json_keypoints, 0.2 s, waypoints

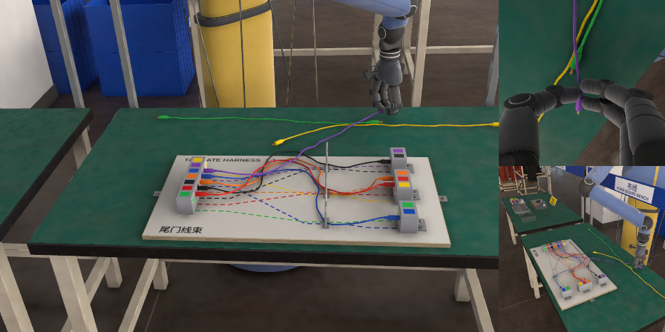R 601 22 29, 0 -1 -100, -93 38 0, 0, tips 0 -14 158, 15 7 159, -15 11 161. Base. Camera 1666 -1317 882, -68 51 -52, 62 78 -6
{"arm": {"points": [601.0, 22.4, 149.1, 610.3, 18.0, 29.1, 591.7, 25.6, 29.0], "thumb": [0.0, -13.8, 157.9], "index": [15.2, 6.6, 158.8], "middle": [-15.2, 11.1, 160.7]}, "base": [0.0, 0.0, 0.000]}

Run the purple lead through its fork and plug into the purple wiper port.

{"arm": {"points": [605.6, -38.7, 200.1, 614.5, -43.6, 80.1, 596.2, -34.9, 80.1], "thumb": [0.0, -3.7, 152.5], "index": [15.2, 0.2, 155.5], "middle": [-15.2, 0.9, 155.3]}, "base": [-0.2, -0.2, -0.001]}
